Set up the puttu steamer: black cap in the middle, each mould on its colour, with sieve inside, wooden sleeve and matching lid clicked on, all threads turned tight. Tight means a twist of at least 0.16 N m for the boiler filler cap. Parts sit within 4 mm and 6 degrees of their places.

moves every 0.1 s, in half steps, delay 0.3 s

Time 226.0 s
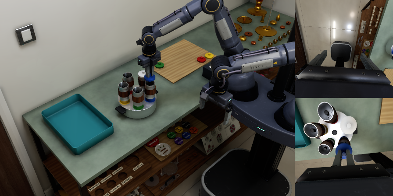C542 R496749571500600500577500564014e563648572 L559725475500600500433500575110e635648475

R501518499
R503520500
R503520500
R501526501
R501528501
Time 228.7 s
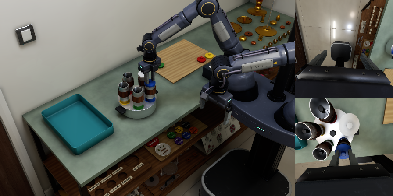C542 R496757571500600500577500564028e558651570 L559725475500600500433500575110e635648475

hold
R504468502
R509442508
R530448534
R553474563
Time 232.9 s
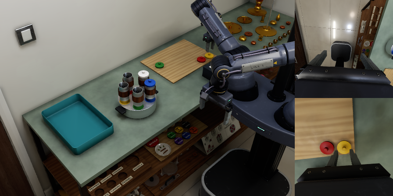C542 R594789693500600500577500564037e564686636 L559725475500600500433500575110e635648475

R503520497
R506540498
R504542499
R503532500
R501516499
R501504499
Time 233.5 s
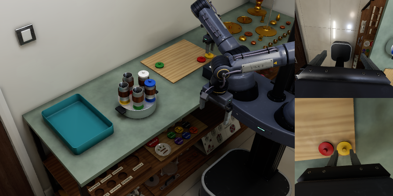C542 R594794693500600500577500564037e564689637 L559725475500600500433500575110e635648475

hold
hold
R501498499500500500463
hold
hold
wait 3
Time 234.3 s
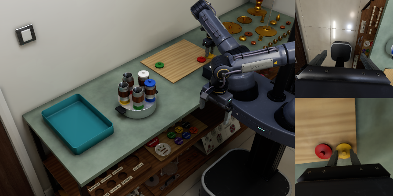C542 R594798693500600500577500564037e565692639 L559725475500600500433500575110e635648475

hold
hold
R501484499
R500454497
R485434484
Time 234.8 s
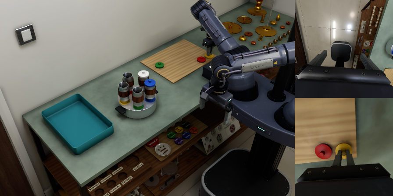C542 R594798693500600500577500564014e565692639 L559725475500600500433500575110e635648475

R460432461
R440440441
R431454430
R424464426e469448429
R425468427
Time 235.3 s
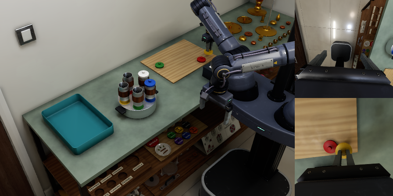C542 R590786689500600501577500564014e562682632 L559725475500600500433500575110e635648475

R424468426
R427468426
R425466424
R427468429
R425468427
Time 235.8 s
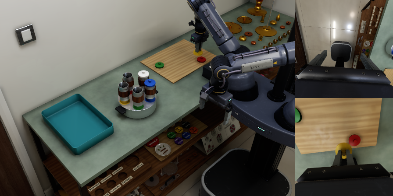C542 R569776670500600501577500564014e556666612 L559725475500600500433500575110e635648475

R424468426
R424466426
R425466424
R425466424
R424468426
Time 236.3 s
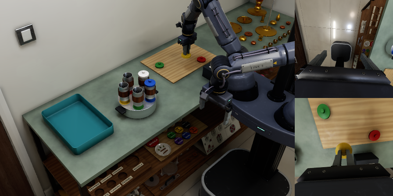C542 R548767650500600501577499564014e560654595 L559725475500600500433500575110e635648475

R424466426e506490471
R424466426e500494470
R424466426
R427468426
R427468426
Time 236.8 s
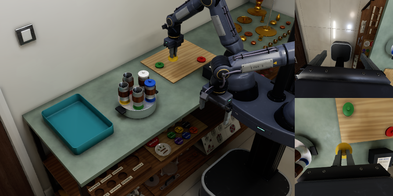C542 R527759630500600501577499564014e566648586 L559725475500600500433500575110e635648475

R425466424
R425468424
R424472426
R424478426
R424484426
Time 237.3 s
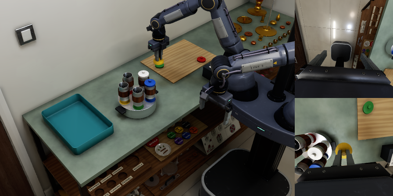C542 R506750609500600501577499564014e564648578 L559725475500600500433500575110e635648475

R424488426
R423488421
R425490424
R424490426
R431490430
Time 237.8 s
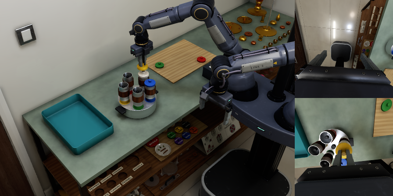C542 R484745589500600501577499564014e553655567 L559725475500600500433500575110e636648475

R441490440
R460492458
R484496482
hold
hold
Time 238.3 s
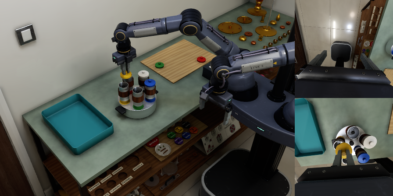C542 R464742569500600501577499564014e540667558 L559725475500600500433500575110e636648475

hold
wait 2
R504496502
hold
hold
R503498500
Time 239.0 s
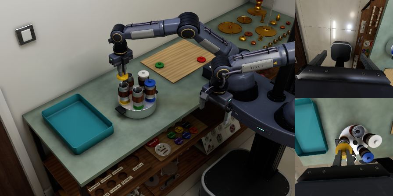C542 R462742567500600500577500564014e539669557 L559725475500600500433500575110e636648475

hold
R503502500
R503524500e492512491
R503546500e489518488
R504550499
R503542500
R503532500
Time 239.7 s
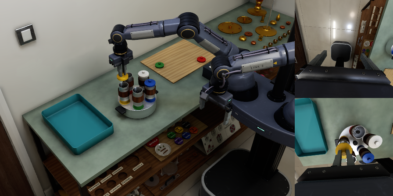C542 R462744567500600500577500564014e538670557 L559725475500600500433500575110e636648475

R503522500
R503518500
R503518500
R503520500
R503526500
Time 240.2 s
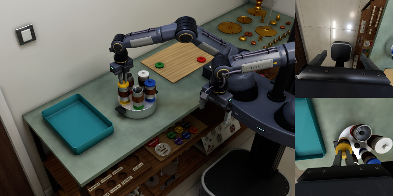C542 R462756567500600500577500564014e536673555 L559725475500600500433500575110e636648475

R503528500
hold
hold
hold
R501516501
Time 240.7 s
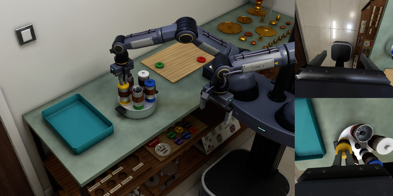C542 R462757567499600500577501564014e535674555 L560725474500600500434500575110e635648475

R501504501
R504494502
R504484502
R504482502
hold
hold
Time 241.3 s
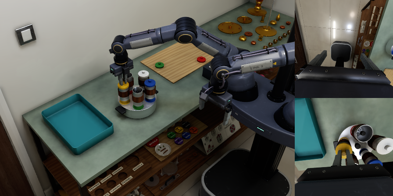C542 R462757567500600500577500564014e536674555 L559725475500600500433500575110e635648475

hold
R503504500
R503512500500500500514
hold
R503500500
hold
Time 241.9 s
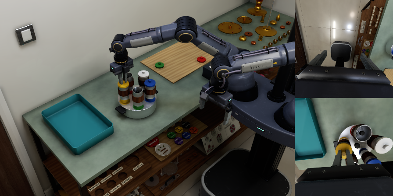C542 R462756567500600500577500564014e536673556 L559725475500600500433500575110e636648475

hold
R504498499
hold
hold
hold
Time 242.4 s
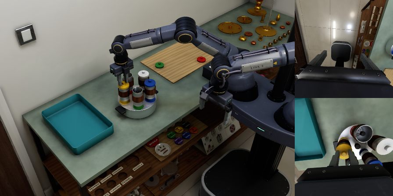C542 R461757567500600500577500564028e535674556 L559725475500600500433500575110e636648475

R504468502
R509442508
R534444529
R558462553
R572482567
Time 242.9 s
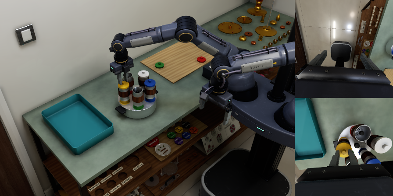C542 R462753568500600500577500564028e536673556 L559725475500600500433500575110e636648475

R576500571500500500503e542454527
R579508574e541460528
R580510576
R580510573
R582510575
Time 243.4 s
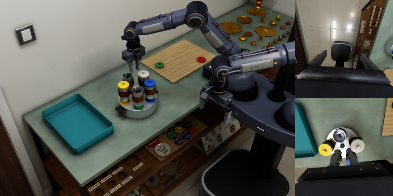C542 R478747584500600500577500564028e547660562 L559725475500600500433500575110e636648475

R579516574
R576522574
R576528574
R578532573
R575532570
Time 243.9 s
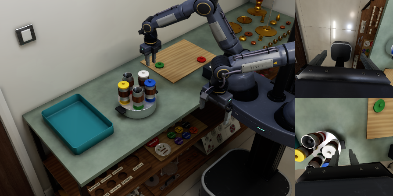C542 R499751604500600500577500564031e558651573 L559725475500600500433500575110e636648475

R576532571
R575532570
R576532571500500500503
R576532571
R578532573
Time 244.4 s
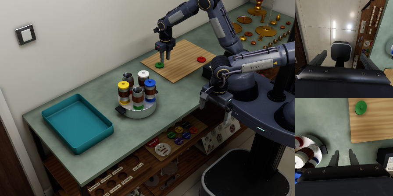C542 R519761624500600500577500564031e562650583 L559725475500600500433500575110e635648475

R575534573
R575534570
R575532570
R575530570
R576532571
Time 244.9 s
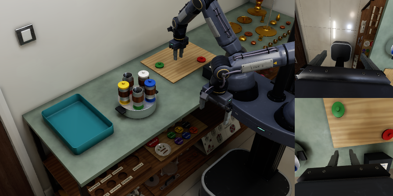C542 R539770643500600499577501564034e559654592 L559725475500600500433500575110e635648475

R575532573
R575532573
R578534573e494552566
R575534570
R574532568501500499503
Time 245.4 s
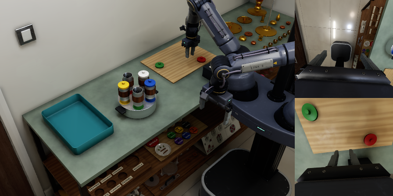C542 R559780663500600500577500564034e555663607 L559725475500600500433500575110e635648475

R566526559
R551520546
R528510526501500501500
R509502508
hold
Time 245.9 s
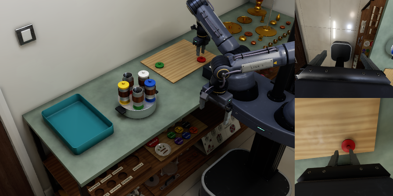C542 R578788681500600500577500564034e557677625 L559725475500600500433500575110e635648475

hold
hold
hold
R501518499
R499538499
R499542499
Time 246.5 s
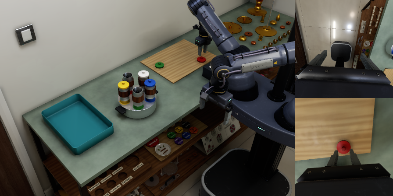C542 R580789683500600500577500564037e559680628 L559725475500600500433500575110e635648475

R501532499
R504516499
R503504500
hold
hold
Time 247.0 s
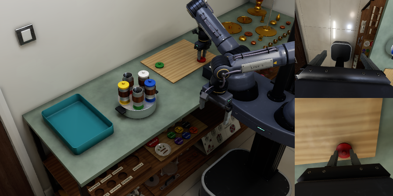C542 R580798683500600500577500564037e558685631 L559725475500600500433500575110e635648475

R501498499500500500463
hold
hold
hold
hold
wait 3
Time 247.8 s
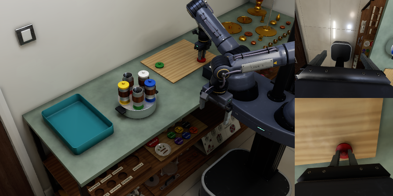C542 R580798683500600500577500564018e558685631 L559725475500600500433500575110e635648475

R501494499
R500470497
R495444494
R475434477
R452438457
R435448445
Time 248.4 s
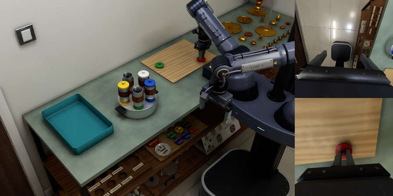C542 R580796683500600500577500564014e558683630 L559725475500600500433500575110e635648475

R429460437
R425466436
R426466437
R426466437e494466439
R427466436
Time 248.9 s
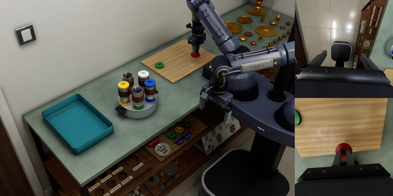C542 R566781671500600500577500564014e555669615 L559725475500600500433500575110e635648475

R426466434
R426466437
R425466436
R426466437
R426466437
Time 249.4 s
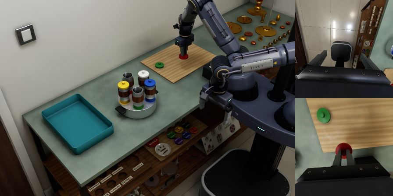C542 R545772654500600500577500564014e555659598 L559725475500600500433500575110e635648475

R425464436
R426464434
R427466436
R427466436
R426466437e484506466
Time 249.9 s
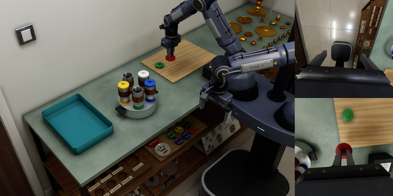C542 R524763636500600500577500564014e558653587 L559725475500600500433500575110e635648475

R425466436
R427466436
R426466434
R427468436
R425470436
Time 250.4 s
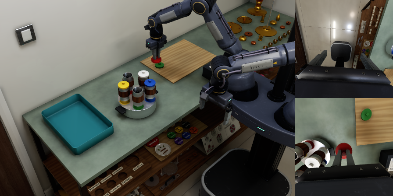C542 R503754619500600500577500564014e556653579 L559725475500600500433500575110e635648475

R425474436
R423478434
R426482437
R438486445
R450486456
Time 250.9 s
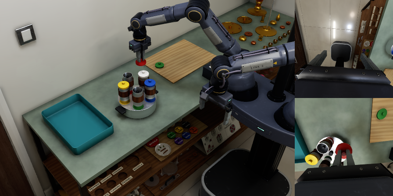C542 R481745601500600500577500564014e548658571 L559725475500600500433500575110e636648475

R475490474
R493496493
hold
R504498502
R504502502
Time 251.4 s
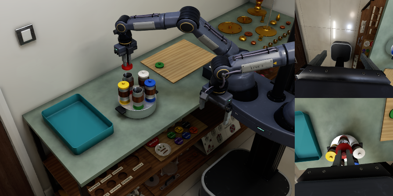C542 R466742588500600500577500564014e540667566 L559725475500600500433500575110e636648475

R504522502
R504546502
R503550500
R504544499e486518491
R504530499e489514491
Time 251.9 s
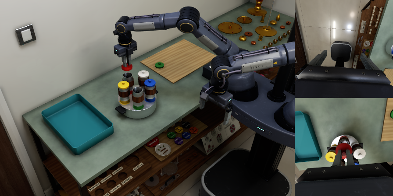C542 R466744588500600500577500564014e539668566 L559725475500600500433500575110e636648475

R503520500
R503518500
R503518500
R503520500
R503528500
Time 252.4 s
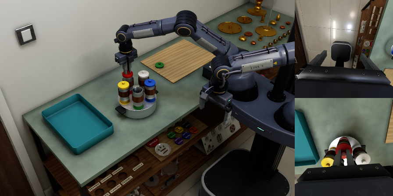C542 R466755588500600500577500564014e536671564 L559725475500600500433500575110e636648475

R504528502
hold
hold
hold
R504516502
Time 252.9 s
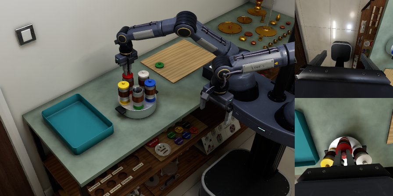C542 R466757588499600500577501564014e536672564 L560725474500600500433500575110e635648475

R504504502
R504494502
R504484502
R506482500
hold
hold
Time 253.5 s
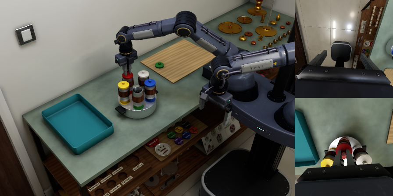C542 R466757588500600500577500564014e536671564 L559725475500600500433500575110e635648475

hold
R503504500
R503512500500500500514
R504510502
hold
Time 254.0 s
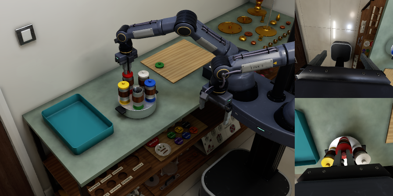C542 R466755588500600500577500564014e537670564 L559725475500600500433500575110e636648475

hold
hold
hold
hold
hold
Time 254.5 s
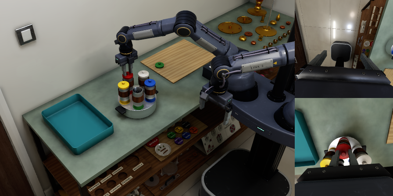C542 R466757588500600500577500564028e536671565 L559725475500600500433500575110e636648475

R503468500
R507442507
R525452537
R541482568500500500503
R549512585
R551532588
R550542584
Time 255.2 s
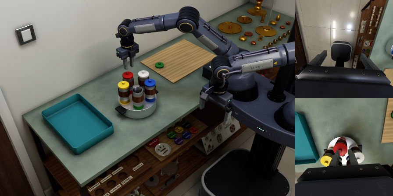C542 R469749594500600500577500564028e539667566 L559725475500600500433500575110e636648475

R550542584
R551544585e492512531
R551544585
R550544584501500499503
R550544584
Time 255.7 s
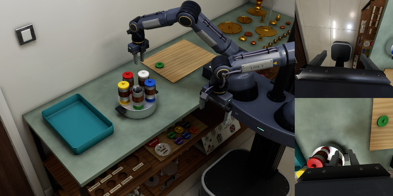C542 R482759617500600499577500564031e541666577 L559725475500600500433500575110e636648475

R550544584
R553544587
R551544585
R547544584
R549548582
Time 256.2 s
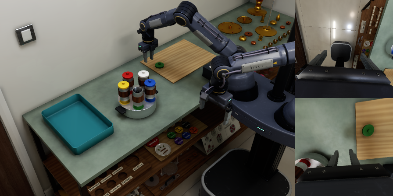C542 R495772641501600500577500564034e538671588 L559725475500600500433500575110e636648475

R549552580
R540546566
R531538550
R519520528
R506504510
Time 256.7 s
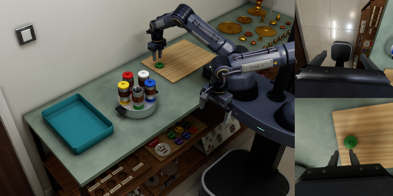C542 R508785663501600500577500564034e537682604 L559725475500600500433500575110e636648475

hold
hold
R504518499
R504538499
R504542499
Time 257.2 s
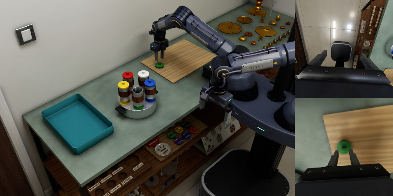C542 R511789668501600500577500564034e537687609 L559725475500600500433500575110e636648475

R503530500
R501516499
hold
hold
hold
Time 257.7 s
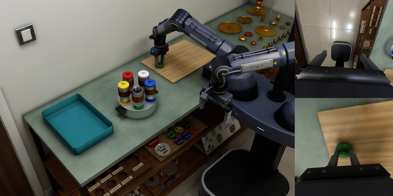C542 R511798668501600500577499564034e536691611 L559725475500600500433500575110e636648475

R503498500500500503466
hold
R503498500500500500500
hold
hold
hold
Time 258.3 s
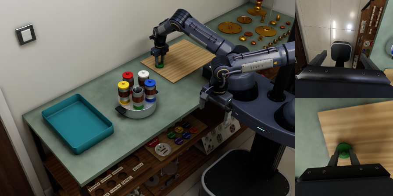C542 R511798668500600500577500564028e536691611 L559725475500600500433500575110e636648475

R503492500
R503468497
R501440492e506464479
R493420468e507448462
R487416442500498500500e510436448
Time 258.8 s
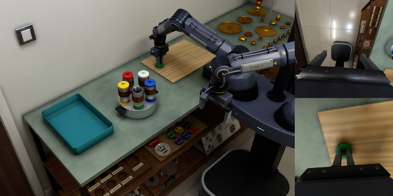C542 R511797668500600500577500564014e536691611 L559725475500600500433500575110e636648475

R482426422
R480436414499498499500
R477440408499498499500
R479444409500498500500
R479444409500498500500
